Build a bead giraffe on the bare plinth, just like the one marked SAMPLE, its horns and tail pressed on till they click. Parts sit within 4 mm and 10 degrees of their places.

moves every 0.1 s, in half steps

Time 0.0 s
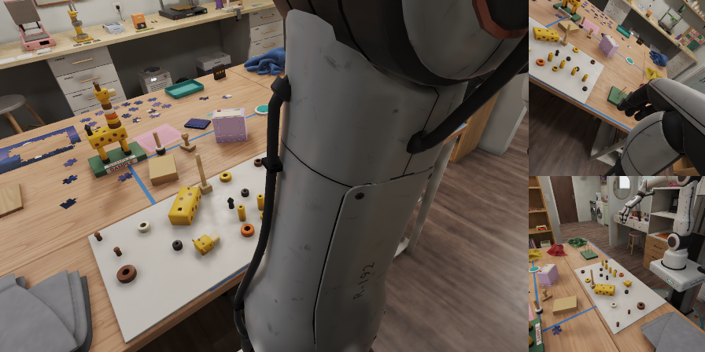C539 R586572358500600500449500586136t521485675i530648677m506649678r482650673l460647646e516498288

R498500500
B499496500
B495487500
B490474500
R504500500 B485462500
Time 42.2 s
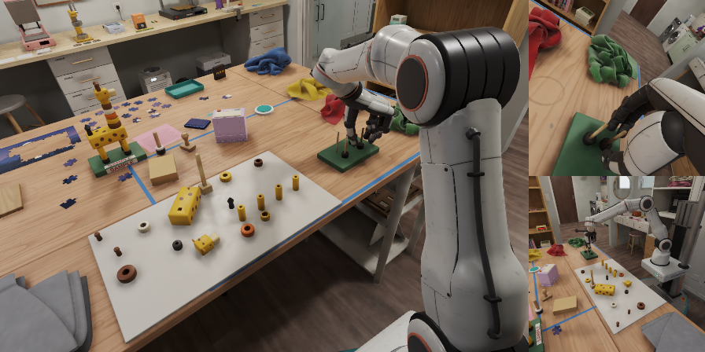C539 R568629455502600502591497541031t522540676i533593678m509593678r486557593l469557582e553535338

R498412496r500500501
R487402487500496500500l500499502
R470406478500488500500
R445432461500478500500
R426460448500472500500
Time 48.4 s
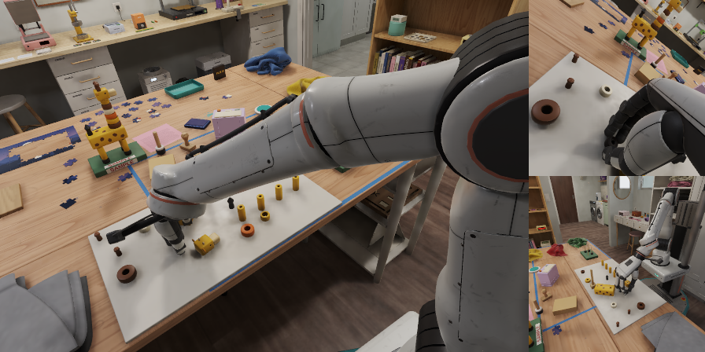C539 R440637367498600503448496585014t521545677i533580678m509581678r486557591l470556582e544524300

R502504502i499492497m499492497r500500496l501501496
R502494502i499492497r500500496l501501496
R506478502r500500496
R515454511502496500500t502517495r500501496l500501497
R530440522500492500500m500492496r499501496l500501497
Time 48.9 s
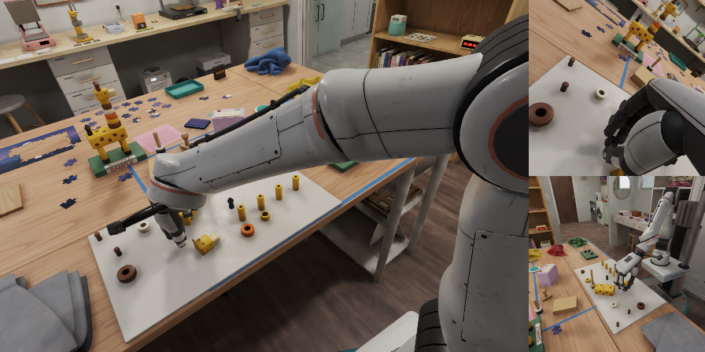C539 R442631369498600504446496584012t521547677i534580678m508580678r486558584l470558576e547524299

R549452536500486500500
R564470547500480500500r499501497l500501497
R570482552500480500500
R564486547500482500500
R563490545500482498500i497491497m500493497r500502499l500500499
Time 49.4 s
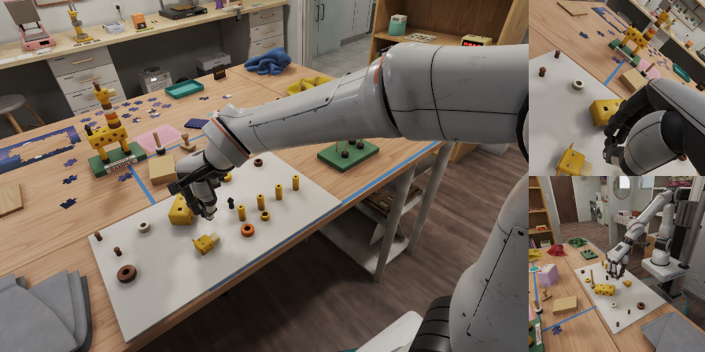C539 R458624381497600502432496574012t521547677i534580678m509580678r486558581l469559573e557522295

R559490545500482500500
R559490545502482500500
R561490545502482498500r500502499
R563492545500482498500
R566490549500482500500
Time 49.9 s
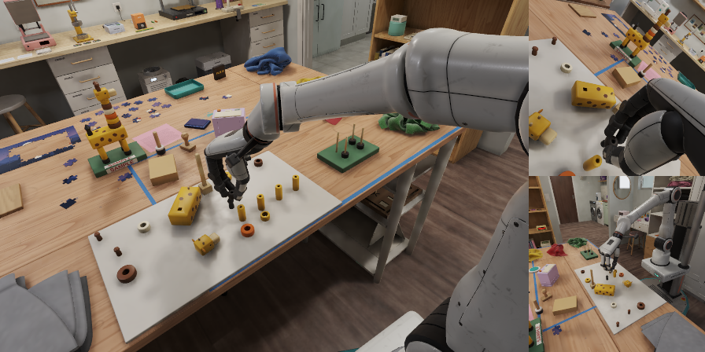C539 R472622392497600502422496562012t521547677i534581678m509581678r486561580l469559572e558522295

R574490552500478500500
R580488557500476498500
R585488563500474498500
R589488565500474498500
R589488565500474498500
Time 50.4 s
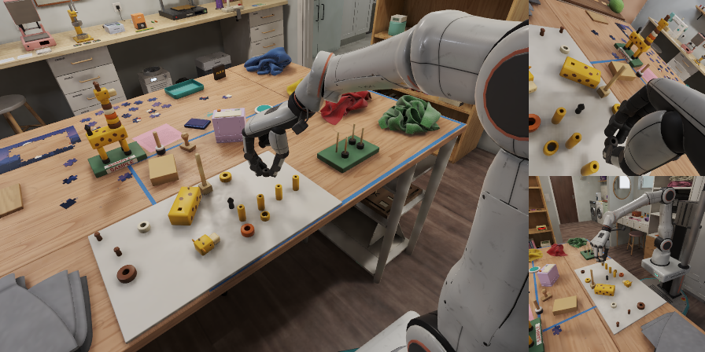C539 R493619408496600502410495543012t521547677i534581678m509581678r486561579l469559572e557523304

R589488565500472498500
R589490565498472496500t503516496
R589490565498474496500
R587490563498474496500
R589488565500472498500
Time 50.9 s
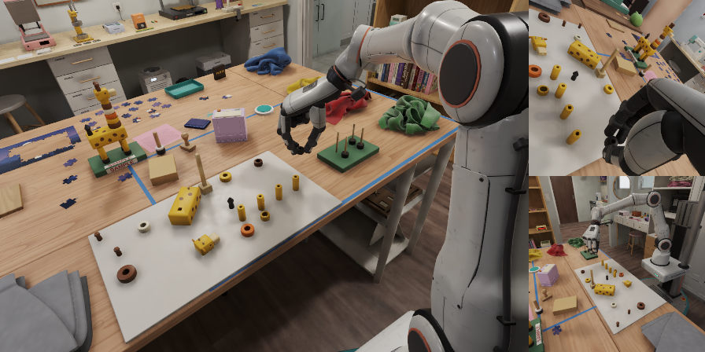C539 R519615429495600501401495516012t521547677i534581678m509580678r486561580l469559572e559528325

R587490563498474498500
R587490563498474496500
R587490563498474496500
R582490559498474496500
R576492554498476496500
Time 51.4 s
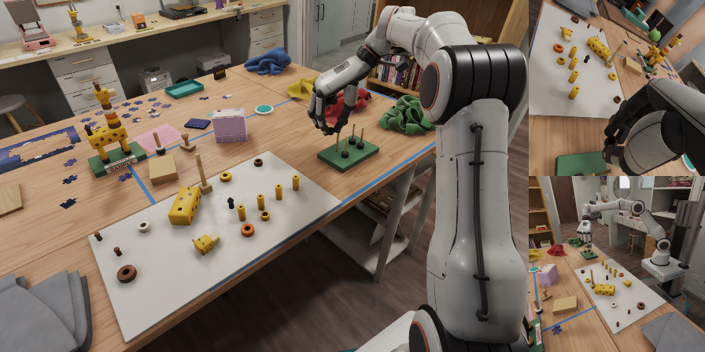C539 R542611446495600500401495491012t521547677i534581679m509580678r486561579l469559572e566543349

R553502538498484496500
R532512523500492496500
R511510509500496496500
hold
hold
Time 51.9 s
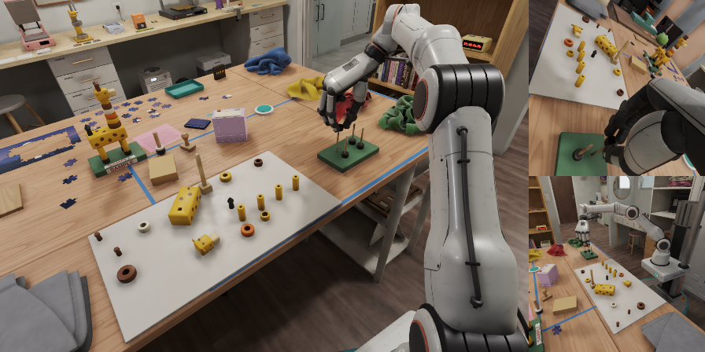C539 R548613451496600500401496485012t521547677i534581679m509580678r486561579l469559572e569553359

hold
hold
R500498498
R500498496500498500500
R498498496
Ri498489496
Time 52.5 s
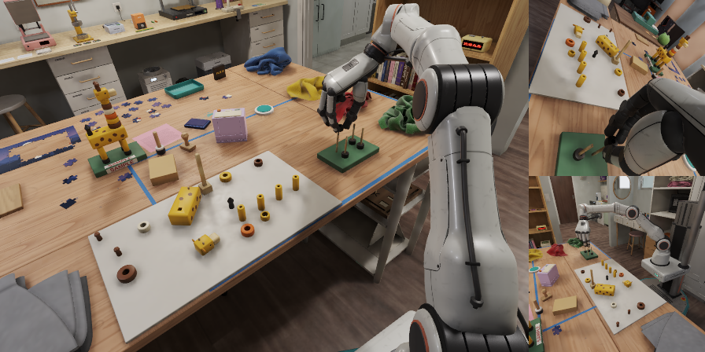C539 R548613451497600500401497484012t521547677i534581679m509580678r486561579l469559572e569553359

hold
hold
R498504502498500502500
R498512506496500502500
R498520504
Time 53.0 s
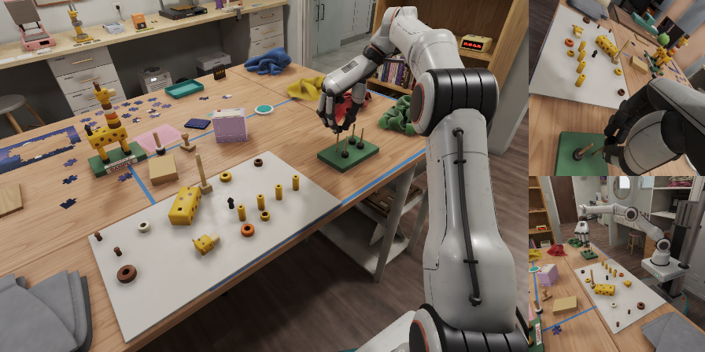C539 R548615452496600498401496484012t521547677i534580678m509580678r486561579l469559572e569555361

R498522500
R500534498
R500548498
R500558498
R500556498
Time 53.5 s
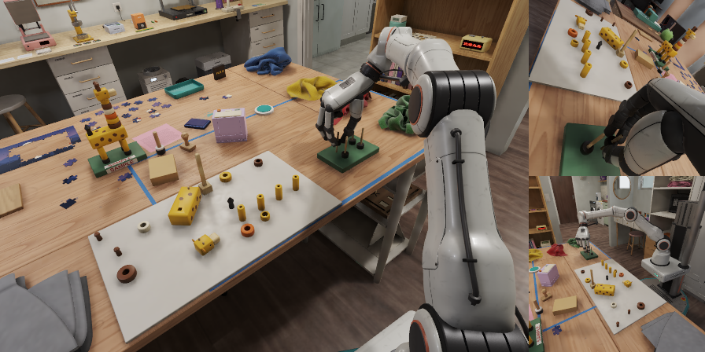C539 R548628452496600497401496484012t521547677i534580678m509580678r486561579l469559572e569556361

R500542498
R500528496
R500514496
hold
hold
Rt502512497i498492497m500495498
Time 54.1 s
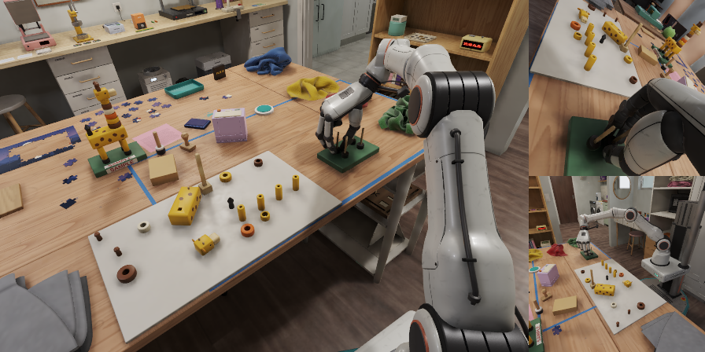C539 R548633451496600498401496484012t521547677i534580678m509580678r486561579l469559572e569556362

Rt501504499i499497499m500498499
Rt500499500i500501500m500501500
Rt500499500i500501500m500501500
Rt500498500i500502500m500502500
Rt500498500i500502500m500502500
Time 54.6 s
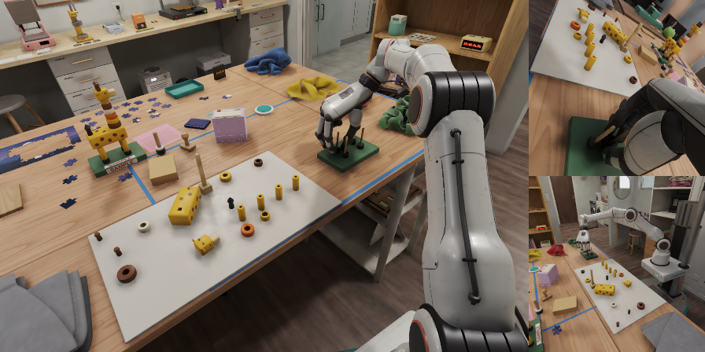C539 R548633451496600498401496484017t521545677i535583679m509583678r486561579l469559572e569556362

Rt500495500i500507500m500507500r500499502l500499502
Rt501493499i499508499m500508499r500500505
Rr500497508l501498507
Rt500498500i499502500m500502500r500499504l501499505
R500494498t500503500r500496506
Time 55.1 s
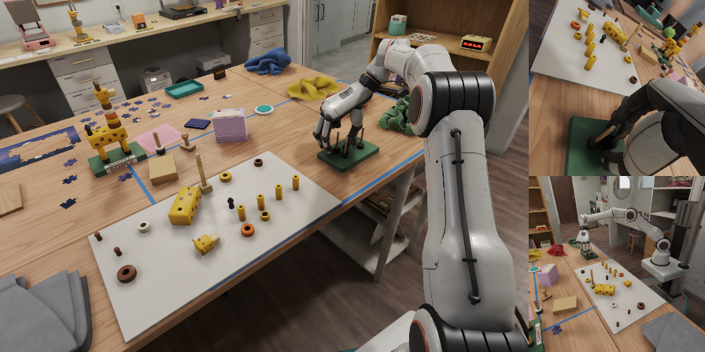C539 R548633451496600498401496484031t521538677i534591678m509591678r486559587l469557579e569556362

R500480498t500504500r500497505l501498504
R500460498l501498504
R500432498r500500503l501499504
R496410496500502500500r500501502
R485402485500504500500
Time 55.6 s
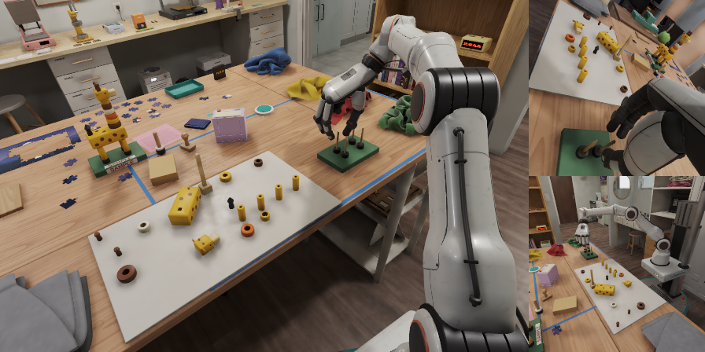C539 R547617451496600498401496486027t522542676i533591678m509591678r486557593l470555584e569554360

R472412470500508500500l500500501
R456444452500514500500
R447480440500518500500
R439504431500520500500
R436518427500520500500
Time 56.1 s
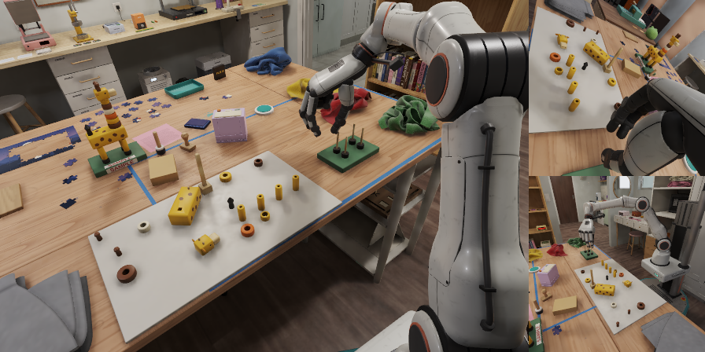C539 R534609436496600499400496500027t522542676i533591678m509591678r486557594l470555584e564538342

R434530424500520500500
R430536422502522500500
R432534422502522500500
R438532427502522502500
R450530442502516502500
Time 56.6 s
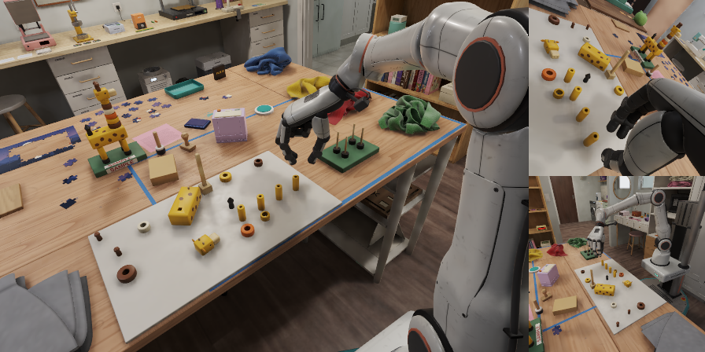C539 R517619417497600500402497521027t522542676i533591678m509591678r486557594l470555584e559526318

R469530463502510502500
R483524481
R496510494
R500500500500500500500
hold
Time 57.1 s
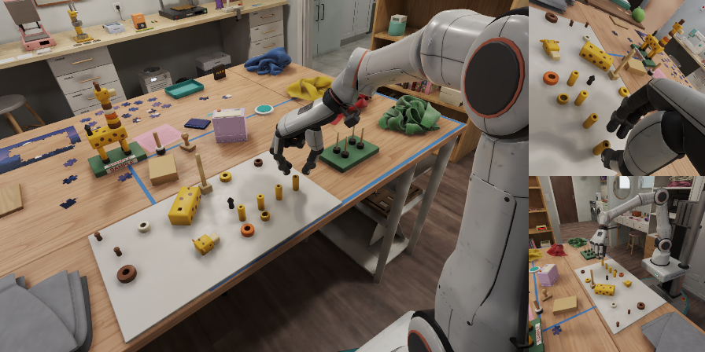C539 R514623413497600501403497524027t522542676i533591678m509591678r486557594l470555584e558525313

hold
R498516500
R496534502
R496542502
R500538500
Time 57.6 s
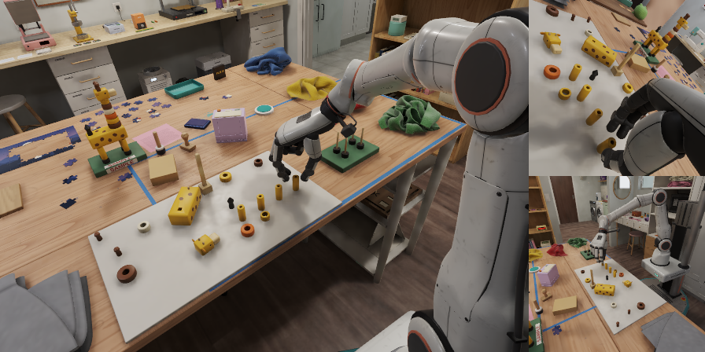C539 R513630414497600500403497524027t522542676i533591678m509591678r486557594l470555584e558526316

R500520498
hold
hold
Rt500502500i500497500m500497500
Rt500504500i500495500m500495500
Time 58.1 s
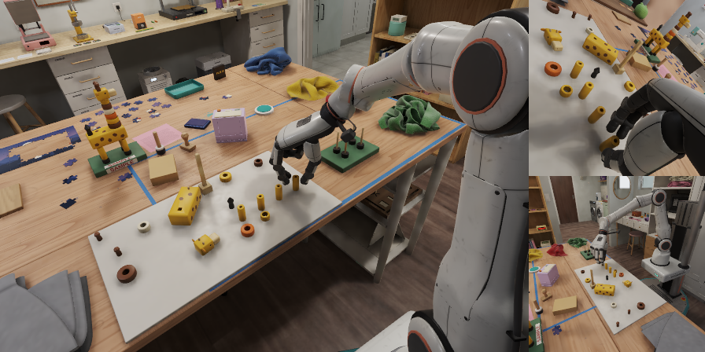C539 R513632414497600501403497524025t522543676i533589678m509589678r486557594l470555584e558526317

Rt500504500i500494500m500495500
Rt500504500i500494500m500495500
Rt499504500i500494500m500495500
Rt499504500i500494500m500495500
Rt500504500i500494500m500495500
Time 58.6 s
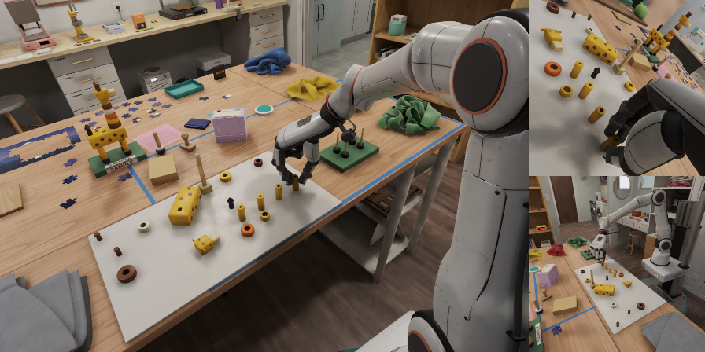C539 R513632414497600501403497524011t521548677i534580679m509581678r486557594l470555584e558526317

Rt500501499i500498499m500499499
Rt501506498i499498498m500498498r500500499l501501499
Rt501512497i499496498m500496498r500500496l501501496
Rt502514496i499494498m500495498
R500488498r500500496l501501496
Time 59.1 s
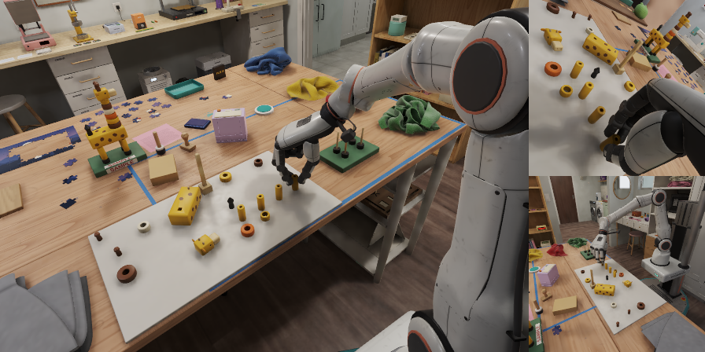C539 R513631414497600501403497524009t521550676i534580678m509581678r486557590l470556581e558526317

R504474502i498492497m499493497r500500496l501501497
R517462515i498492498r500500496l501501497
R533456533r500501496l500501497
R550456552r499501496l500500497
R563458567m500495498r499501496l500501497
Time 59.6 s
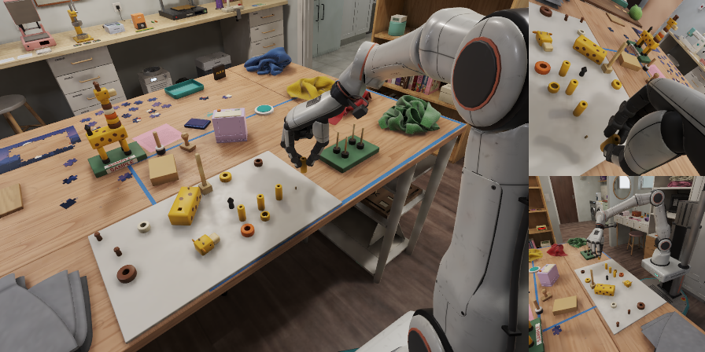C539 R521621422496600501403496524008t521550676i534579679m508580677r486557584l470558576e559526319

R568458572
R570458572500500500500r500501497l500501497
R568458572
R568458572r500502498
R565460567
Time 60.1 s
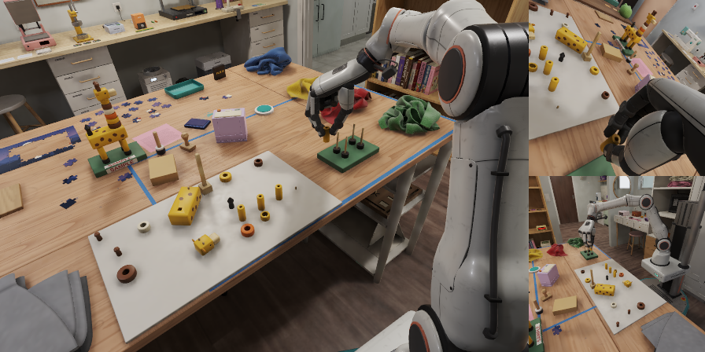C539 R539610443496600501403496524008t521550676i534579679m508580678r486559580l469559572e564534336

R561464563
R544480546t501512497r499502499
R528496528
R511502511
hold
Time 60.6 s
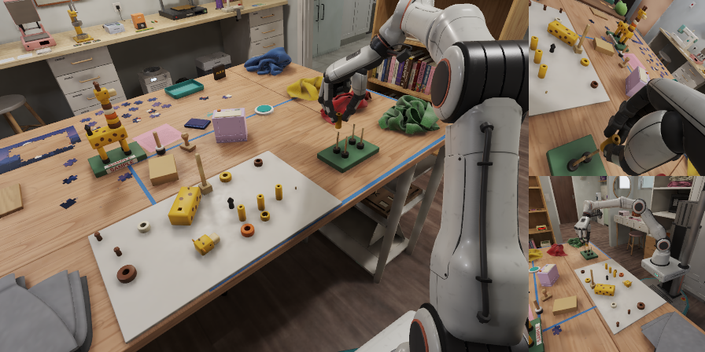C539 R548607452496600500403496524008t521550676i534579679m508580678r486561579l469559572e568541347

hold
hold
R500510496502500502500
R502522494500500504500
R502528494
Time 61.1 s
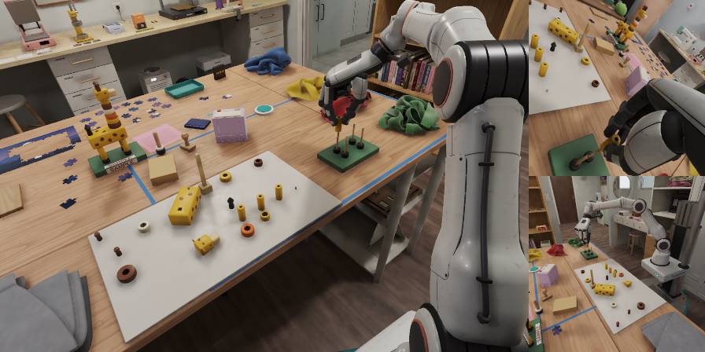C539 R548610451494600500403495524008t521550676i534579679m508580678r486561579l469559572e569541346

R500530496
R500544498
R500558498
R500554498
R500536498
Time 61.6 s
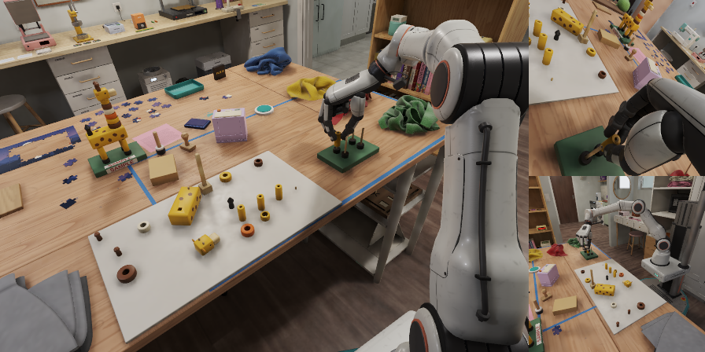C539 R548623451494600500403495524008t521550676i534579678m508580678r486561579l469559572e569542348

R500516498
hold
hold
hold
Rt501506498i499496498m500498499
Rt500501500i500499500m500499500
